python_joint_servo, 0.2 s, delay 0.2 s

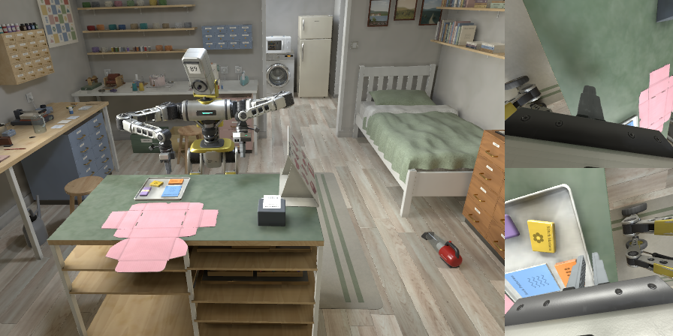R joints 91 52 -98 115 -92 83 -23, 395 -198 869, 0 0 -100, -100 6 0, 14. L joints 123 58 -119 129 -98 72 -50, 414 216 958, 37 0 -93, 80 -50 32, 0. Torso joints 358. Base. Camera 2175 257 1704, -91 0 -42, 2 100 -3
right.servo_j([1.596, 0.904, -1.719, 2.010, -1.613, 1.450, -0.400])
right.gripper.move(0.014)
left.servo_j([2.146, 1.012, -2.069, 2.247, -1.704, 1.249, -0.864])
left.gripper.move(0.000)
torso.move(0.358)
base.move(0.000, 0.000, 0.000)

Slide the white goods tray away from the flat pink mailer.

right.servo_j([1.527, 0.893, -1.750, 1.990, -1.689, 1.385, -0.397])
